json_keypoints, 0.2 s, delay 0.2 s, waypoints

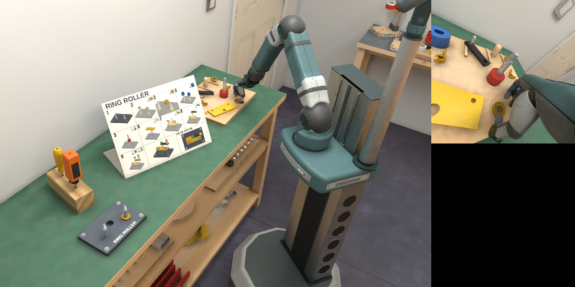R 83 -571 32, 7 0 -100, -9 -100 -1, 25, tips 17 19 106, 17 74 108, 6 43 74. Base. Camera 912 993 1133, -33 -71 -62, -92 38 7
{"arm": {"points": [74.9, -571.4, 151.2, 85.3, -549.0, 31.7, 81.5, -593.5, 31.4], "thumb": [16.5, 19.2, 106.3], "index": [16.8, 74.4, 108.0], "middle": [6.2, 43.3, 74.1]}, "base": [0.0, 0.0, 0.000]}

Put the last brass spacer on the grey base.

{"arm": {"points": [71.6, -572.8, 148.6, 81.9, -550.7, 28.9, 77.9, -596.3, 28.9], "thumb": [17.3, 18.7, 106.3], "index": [16.9, 74.1, 107.2], "middle": [6.3, 43.7, 73.6]}}
